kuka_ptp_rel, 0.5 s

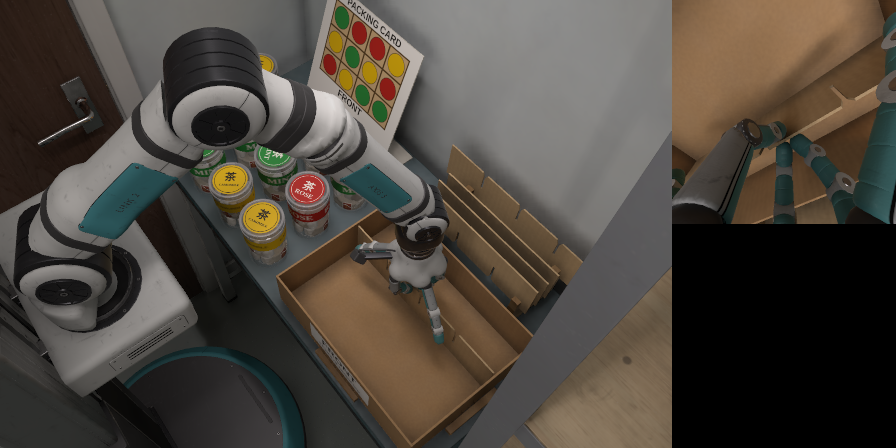R joints 26 38 109 1 31 -26, 521 -219 107, 3 -1 -100, 100 0 3, 10, tips 0 -10 147, 111 -36 129, 8 12 147, -8 12 147, -111 -36 129. Torso joints 799. Base. Camera 121 -552 1155, 30 43 -85, 80 -60 -2

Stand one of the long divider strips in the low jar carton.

PTP_REL {A1 -3.08, A2 -1.22, A3 2.52, A4 5.45, A5 0.06, A6 -1.51}
GRIP(10.2)
